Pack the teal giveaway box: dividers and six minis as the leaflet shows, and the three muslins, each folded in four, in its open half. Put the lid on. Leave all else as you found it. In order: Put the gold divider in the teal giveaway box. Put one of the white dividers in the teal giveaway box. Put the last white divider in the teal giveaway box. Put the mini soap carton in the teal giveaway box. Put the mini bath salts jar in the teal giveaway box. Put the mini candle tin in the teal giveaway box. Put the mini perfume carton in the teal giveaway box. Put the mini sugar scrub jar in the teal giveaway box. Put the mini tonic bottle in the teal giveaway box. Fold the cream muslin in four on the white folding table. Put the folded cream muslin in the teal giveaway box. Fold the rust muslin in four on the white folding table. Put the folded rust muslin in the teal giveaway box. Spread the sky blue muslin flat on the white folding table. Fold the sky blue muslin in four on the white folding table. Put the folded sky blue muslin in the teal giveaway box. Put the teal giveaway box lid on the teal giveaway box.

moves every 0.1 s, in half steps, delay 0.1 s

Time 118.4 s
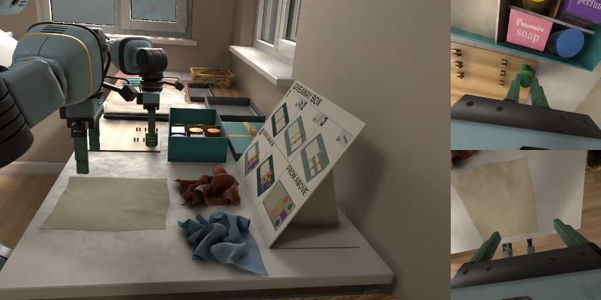C521 R437576431501600499513499401110e432534356 L449594540500600500514500401021e390541592

L504434499
L509430497
L518432496
L533440494
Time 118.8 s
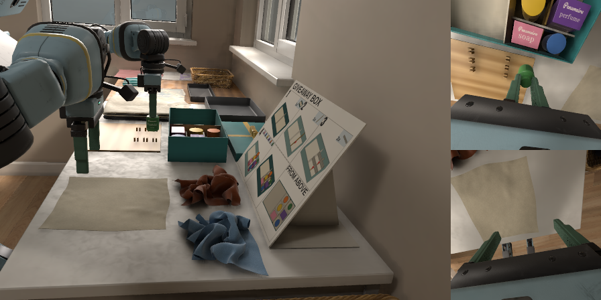C521 R437575431501600499513499401110e432534356 L450580540500600500514500401021e391536591

L554456490e537474464
L571476487500502500500e546480456
L582492485e551486449
L585500485501502499500
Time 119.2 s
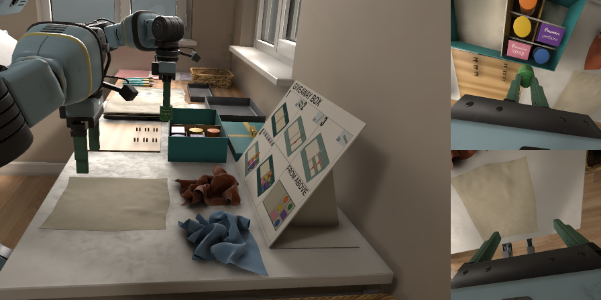C521 R437575431501600499513499401110e432534356 L460572538500600500513500401021e399531584

L588500485501502499500
L589500483
L589500483
L588502485501502499500
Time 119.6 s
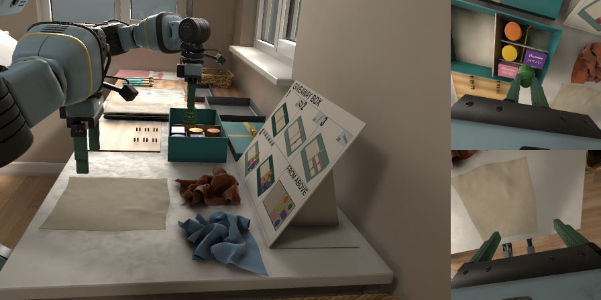C521 R437575431501600499513499401110e432534356 L481571534499600500512500401021e411530570

L578506486
L567512489
L545520492
L527530496
